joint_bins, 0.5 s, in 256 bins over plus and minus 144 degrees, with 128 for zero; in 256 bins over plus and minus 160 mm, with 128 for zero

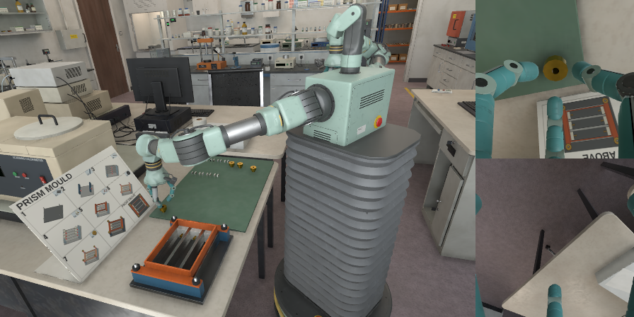R joints 107 66 -65 134 -114 147 153, 284 -299 373, 0 0 -100, 72 70 0, 142, tips 0 -82 147, 71 41 147, -71 41 147. L joints 59 75 -72 76 -121 90 114, 421 592 64, 1 0 -100, -77 64 -1, 39, tips 0 28 147, 23 -13 147, -24 -14 146. Torso joints 350. Base. Camera -517 907 692, 72 -54 -44, -62 -78 -6

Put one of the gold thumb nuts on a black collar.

128 128 128 128 128 128 128 255 128 128 128 128 128 128 128 128 128 125 126 128 126 129 124 129 70 128 128 128 128 128 128 128 128 128 128 128 128 128
